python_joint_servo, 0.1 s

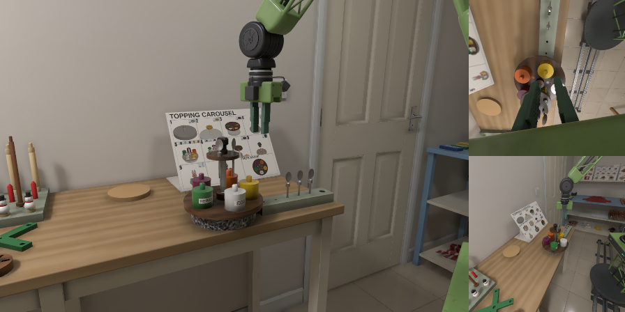R joints 2 18 120 0 42 -87, 660 -25 237, 0 0 -100, -100 10 0, 26. Torso joints 611. Base. Camera 154 669 376, 64 -74 -23, -76 -65 0
arm.servo_j([0.042, 0.309, 2.088, 0.000, 0.741, -1.518])
arm.gripper.move(0.026)
torso.move(0.611)
base.move(0.000, 0.000, 0.000)

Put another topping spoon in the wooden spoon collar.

arm.servo_j([0.120, 0.308, 2.133, 0.000, 0.696, -1.433])
